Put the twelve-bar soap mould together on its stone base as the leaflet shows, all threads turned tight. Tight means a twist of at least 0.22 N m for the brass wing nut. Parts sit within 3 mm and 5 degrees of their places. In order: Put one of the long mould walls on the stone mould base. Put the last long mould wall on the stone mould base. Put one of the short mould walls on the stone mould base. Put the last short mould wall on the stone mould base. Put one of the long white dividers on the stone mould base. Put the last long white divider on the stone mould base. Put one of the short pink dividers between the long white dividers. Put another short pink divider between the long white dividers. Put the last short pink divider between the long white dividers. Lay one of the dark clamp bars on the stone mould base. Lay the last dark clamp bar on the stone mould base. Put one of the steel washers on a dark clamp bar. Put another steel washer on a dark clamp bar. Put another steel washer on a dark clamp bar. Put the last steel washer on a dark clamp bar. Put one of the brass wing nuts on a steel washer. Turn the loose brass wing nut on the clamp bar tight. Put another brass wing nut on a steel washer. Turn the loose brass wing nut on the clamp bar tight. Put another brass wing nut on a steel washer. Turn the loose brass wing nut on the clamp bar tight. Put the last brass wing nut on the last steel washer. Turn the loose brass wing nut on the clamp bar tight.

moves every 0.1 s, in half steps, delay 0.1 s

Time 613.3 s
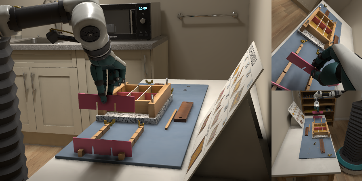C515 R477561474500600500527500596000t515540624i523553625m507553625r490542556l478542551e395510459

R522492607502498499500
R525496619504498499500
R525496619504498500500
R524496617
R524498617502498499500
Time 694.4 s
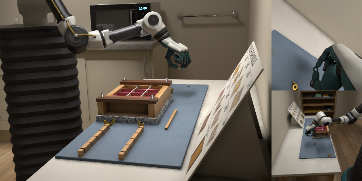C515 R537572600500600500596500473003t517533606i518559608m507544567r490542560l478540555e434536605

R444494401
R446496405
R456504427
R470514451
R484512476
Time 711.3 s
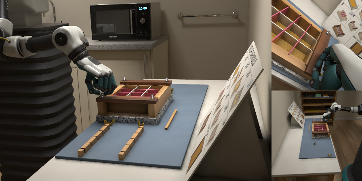C515 R468578530500600499596500473003t518533607i519558608m507544568r490541561l479540555e374535574

R501504502t500501500i500499500
Rt500499500i500501500
Rt500496500i500504500
R499498503t500494500i500506500
Rt500494501i499508500m500500503r500500502l500500502
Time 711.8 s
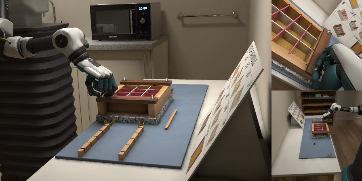C515 R468579530500600499596500473009t518529607i519562608m507544568r490541561l479540555e374535574

Rt499497500i498507500m500500505l500499503
Ri498506500r500500502
R499482503m500500503r500500502l500499502
R499456503i499502500r500500502l500500502
R501436502i500499500r500500502
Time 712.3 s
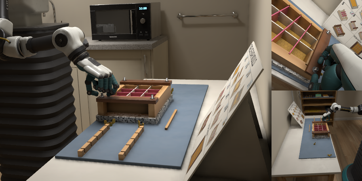C515 R468576530500600499596500473015t517526607i517570608m507544573r490541564l479539558e374535573

R501432502i500498500
R499448503r500499501
R499472503
hold
hold
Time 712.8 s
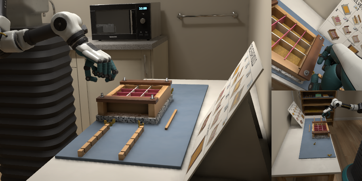C515 R468566530500600499596500473015t517526607i517568608m507544574r490540566l478539559e373532570

hold
Rt500500501i500501502m499500501
Rt501494508i499508510m499501512r500499505l501499501
Rt500481516i500522517m498511533r499501525l501497515
Rt499470515i503530513m498539546r497527550l499510538
Rt500470507i504523505m498559535r496554549l494543546
Rt499482500i504511500m500542516r498562526l492564525
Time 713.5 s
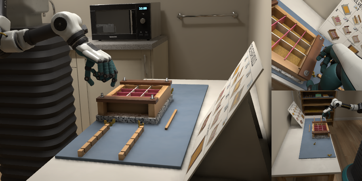C515 R468566530500600499596500473066t517501624i518597625m504568618r488553609l479542590e373532570

Rt498492498i502506499m500522501r500534505l494551502
Rt498497499m500510499r501517498l499521495
Rm500507500r500508498l501506497
hold
R503496492500502500500t500518501i500488501m500487500r500489499l500495503
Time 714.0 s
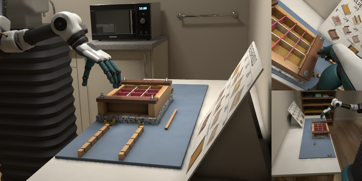C515 R468566530500600499596500473096t515488623i521606624m504606625r487606622l473601604e373532570

R511496472499506498500t500518502m500488500r500488500l500484506
R521496449498508494500t500514501i500487500m500489500r500488500l500486505
R528496433497510493500t500512500i500489500m500488500r500487500l500493502
R525502439497510493500t500512500i500488500m500488500r500488500l500487500
R517514457498508494500t500512500i500488500m500488500r500488500
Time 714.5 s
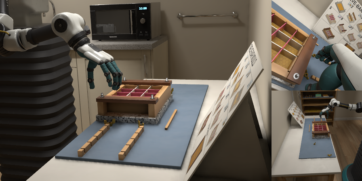C515 R472566519503600498594496467062t515510625i521586625m504587625r487587622l472586609e381529568

R507518480t500510500i500488500m500488500r500488500l500490500
R502508495499502498500t500499500i500499500m500499500r500494500l500501500
Rt500504499i500497500m500499500r500494500l500499500
Rt500503500i500495500m500495500r500496500l500498500
Ri500495500m500495500
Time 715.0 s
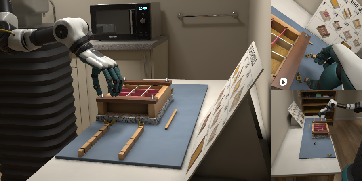C515 R474569515505600498593494465042t515520624i521575625m504578625r487573622l472575609e383529568

Rt500502500i500497500m500495500l500499500
Rt500504499i500497499m500499499
Rt499500500i500499500m500499500
Rt500499500m500499500
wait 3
R499522503
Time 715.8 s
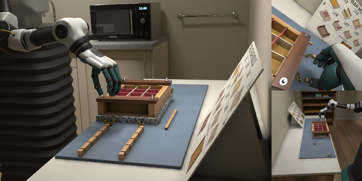C515 R474569515505600498593494465033t515523624i521571625m504571625r487571622l472573609e383529568

R499548503
R498566505
R500566504
R499568503498502501500
R499564503
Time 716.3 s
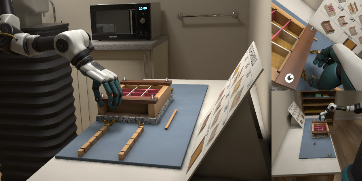C515 R474582515505600498593494465033t515522624i521571625m504571625r487571622l472573609e386532573

R499554503
R500542504t500505500i500495500m500495500r500495500l500495500
R499524503
R497510503i500495500m500495500r500495500l500495500
Rt500505500i500495500m500495500r500495500l500495500
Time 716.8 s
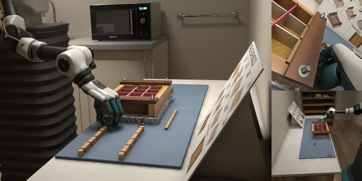C515 R474593515505600497593494464026t515525624i521566625m504567625r487567622l472569609e389532575

Ri500495500m500495500r500495500l500495500
Rt500505500i500494500m500495500r500500499l500494500
Rt500507500i500494500m500495500r500500499l500494500
Ri500494500m500495500l501494500
Rt499509499i500494500m500495500l501494500
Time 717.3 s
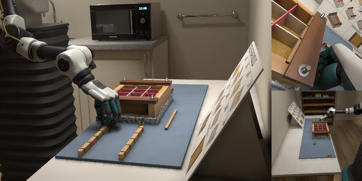C515 R474593515505600497593495464017t516527625i521558626m504559625r487566622l472560609e389532575

Rt499510499i500494500m500495500l500494500
R501504502t499511499i500495500m500495500r500499500
Rt500509498i500497499m500500499l500495500
Rt500514496i500494497m500500499
Rt501519494i500493497m500499499r501497499
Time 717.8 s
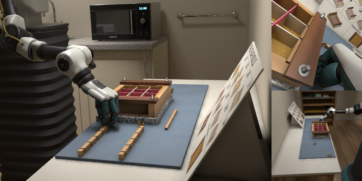C515 R474593515505600498593495464010t515528626i521552626m504553625r487567622l472552610e389532575

Rt501521493i499494497m500498499
Ri499494497
Rt503520494i499494497
Ri500494497
R499494503
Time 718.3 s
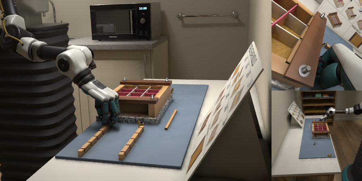C515 R474593515505600497593495464007t514529625i521551626m504552624r488566621l472550609e389532575

R499478503
R499452503t505517495i499495497
R499428503i499494497
R497416503i499494497
R499410503t506514496i499495497
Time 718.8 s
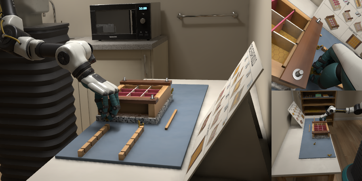C515 R474584515505600497593494464007t513530625i522552626m504553624r488564621l472550609e385532573

R499420503i499495497
R499434503i499495497
R499456503i499495497
hold
hold
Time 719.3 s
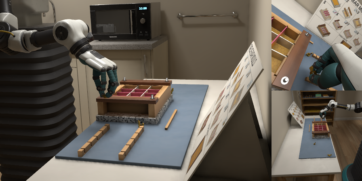C515 R474569515505600497593494464007t515530625i521552626m504552624r488564621l472550609e382529569

hold
R498494507500490500500
R495492510500478500500
R493492516502468499500
R492494518502464499500
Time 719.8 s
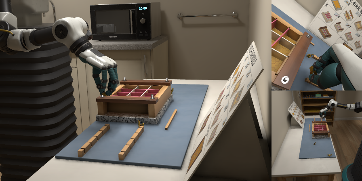C515 R473569516505600498596495473007t515530625i521552626m504552624r488564621l472550609e381528567

R494492517500460500500
R495492519500460500500
R495492519502460499500
R493494520502460499500
R493492520500460500500
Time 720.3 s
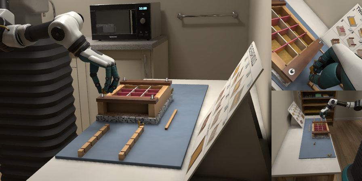C515 R472568520505600501600495507007t515530625i521552626m504552624r488564621l472550609e381524563

R493492520501460502500
R492492518501462502500
R494492517500462500500
R495492519500460500500
R493494520501460502500
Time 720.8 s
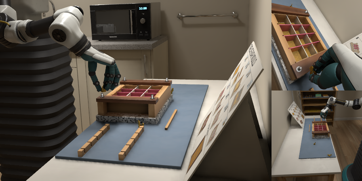C515 R471567524504600502592495540007t515530625i521552626m504552624r488564621l472550609e387521562

R493492520501460502500
R493492520501462502500
R495492519500460500500
R493494520501460502500
R493492520501462502500
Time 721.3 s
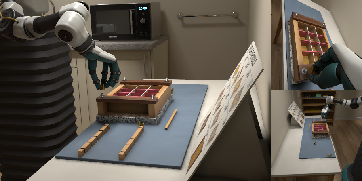C515 R469566529503600504573495569007t515530625i521552626m504552624r488564621l472550609e396517562

R493494520501462502500
R495504515500470500500
R496516512500480500500
R495512508498490501500
hold
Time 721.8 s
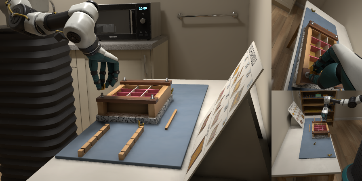C515 R468568532501600505553495585007t515530625i521552626m504552624r488564621l472550609e404514564

R497496503
hold
hold
R499498503
R497500503
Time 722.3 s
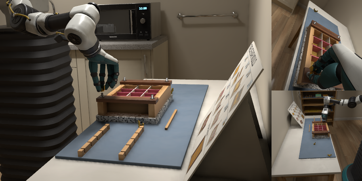C515 R468569532500600504552496585007t515530625i521552626m504552624r488564621l472550609e404514564

R497500503
R497502503500500500500
R497502503
R498504505
R498504505
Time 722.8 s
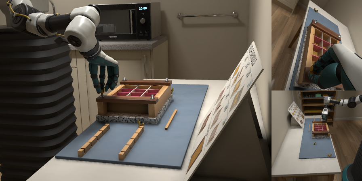C515 R468570532500600504552496585007t515530625i521552626m504552624r488564621l472550609e404514565

R497504503
hold
R499496503
Rt504514497i500493497
hold
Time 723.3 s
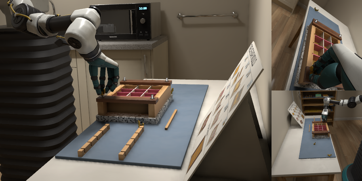C515 R468571532500600504552496585007t516530625i521552626m504552624r488564621l472550609e405514565

hold
Rt503512497i499495497m500501500r500501500
Rt502511498i499496498m500501501
R496494506i499496498
Rt503511497
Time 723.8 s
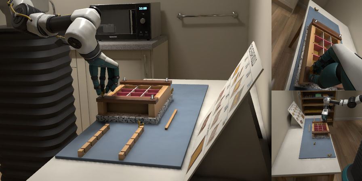C515 R468571532500600504552496585008t515529626i521552626m504553625r488565621l472550609e405514565

Ri500496498
hold
hold
R497498503t503513496i499495497
R497500503t503512497m500499499
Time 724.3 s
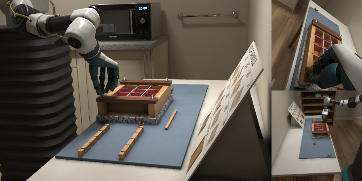C515 R468571532500600504552496585008t515530625i521552626m504553625r488565621l472550609e404514565

Rt501504500i500498500m500499500
Rt500499500i500501500m500501500r500501500l500501500
Rt500497500i500505501m500504500r500504500l500504500
R497496503t501495499i500506500m500506500r500506500l499505500
Rt501488499i500522500m500514501r500513501l500518500
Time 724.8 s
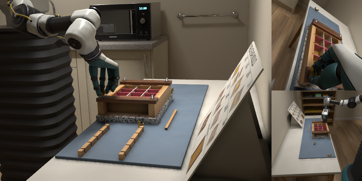C515 R468572532500600504552496585013t515526625i521553626m504555624r488568621l472553609e404514565

Rt500492499i500521497m500514501r500509501
Rt500500499i500517498r500503500l501512500
Rt500504500i500504499r500496500l501507500
Ri500498501r500494500
Rt500502500m500501500
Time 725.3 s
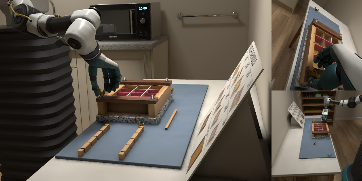C515 R468572532500600504552496585035t515522624i521573625m504570626r488573622l473572610e405514565

Ri500498500
R496496501
R496496500
R495494498
hold
R496494500
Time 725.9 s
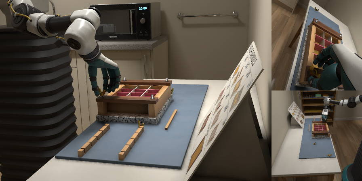C515 R468572531500600504552496585033t515523624i521571625m504571626r488571622l473573610e405513565

hold
hold
hold
R495496519496502500500
R492494535492504501500
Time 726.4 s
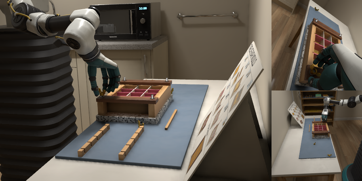C515 R468572531500600504552496585033t515523624i521571625m504571626r488571622l473573610e403515565

R494494550492506501500
R502494551496510500500
R522496541499512498500
R542498525502512499500
R551498499502512499500
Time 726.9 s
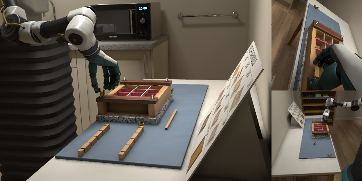C515 R469571540500600500559500581036t515520625i521571625m504571626r488571622l473573610e397523568

R547496477500510500500t499504500
R527496459500510500500t497505500
R505496451499510498500
R476498454497512499500t495500500
R456498470497512499500t496497500
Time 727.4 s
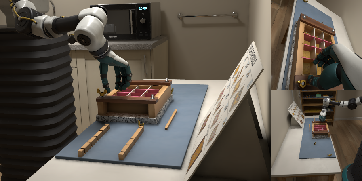C515 R476571533500600500566499575028t516528624i521571625m504571626r488571622l473573610e405516567

R448498494500512500500t498495500
R452496519500510500500
R469496542500510500500t501495501
R491496555500512500500t503496501
R519498548503512501500t504498500
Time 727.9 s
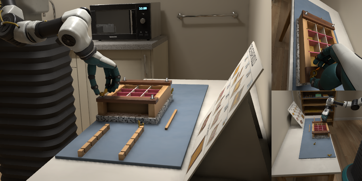C515 R467572533501600499573500569033t510523624i521571625m504571626r488571622l473573610e390523565

R539498534503512501500t506501500
R551498510500512500500t505504500
R551496487499512498500t503506499
R534496465499510498500t501508499
R513496452499510498500t498508499
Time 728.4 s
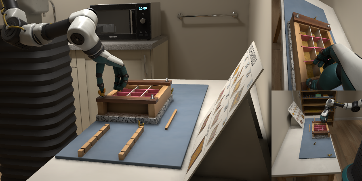C515 R477572538500600501580499560036t519519625i521571625m504571626r488571622l473573610e397524569

R487496449498510501500t496505499
R465496460498510501500t494501500
R450498483498512501500t494497501
R446498506500512500500t495494501
R458500531500512500500t498493501
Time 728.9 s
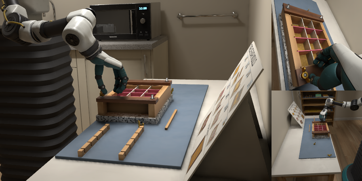C515 R473572530500600500585500553026t515530623i521571625m504571626r488571622l473573610e393522566

R480498547500510500500t501493501
R509496550500510500500t503495501
R531496542500512500500t505497501
R546498519500512500500t506501500
R552498495500512500500
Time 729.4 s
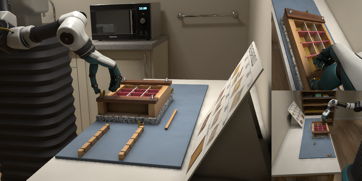C515 R472572539500600500590500543039t513517625i521571625m504571626r488571622l473573610e386529569

R542496469500512500500t503506500
R525496454499512498500t500507499
R498496449499510498500t498508499
R472496455497510499500t495505499
R455498472498510501500t494501500
